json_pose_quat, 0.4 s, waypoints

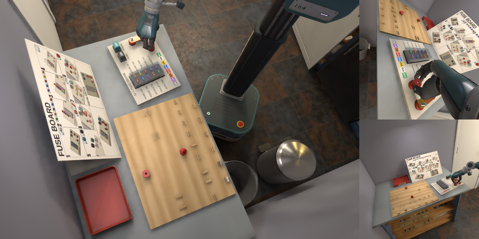R 185 -483 60, 1 1 -100, 100 0 1, 17, tips 16 31 124, 25 62 125, 5 65 125, -10 40 61, -21 40 55. Base. Camera 796 -244 1045, -32 -2 -95, -31 95 8
{"arm": {"position": [0.185, -0.483, 0.060], "rotation": [0.002, -0.707, -0.707, -0.007], "gripper": 0.017, "thumb": [0.016, 0.031, 0.124], "index": [0.025, 0.062, 0.125], "middle": [0.005, 0.065, 0.125], "ring": [-0.010, 0.040, 0.061], "little": [-0.021, 0.040, 0.055]}, "base": [0.000, 0.000, 0.000]}

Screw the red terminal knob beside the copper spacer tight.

{"arm": {"position": [0.186, -0.483, 0.060], "rotation": [0.001, -0.813, -0.582, -0.004], "gripper": 0.002, "thumb": [0.020, 0.070, 0.104], "index": [0.021, 0.042, 0.117], "middle": [0.005, 0.044, 0.115], "ring": [-0.010, 0.041, 0.058], "little": [-0.021, 0.040, 0.052]}, "base": [0.001, 0.000, 0.000]}
